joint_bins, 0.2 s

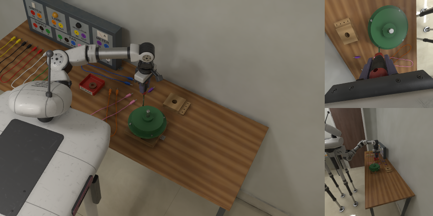R joints -35 115 78 101 63 96 -147, 674 -170 220, 0 0 -100, -97 23 0, 32. Torso joints 553. Base. Camera -461 -525 1569, 61 14 -78, 32 -94 8

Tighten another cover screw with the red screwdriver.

129 124 127 129 130 130 98 3 128 128 128 128
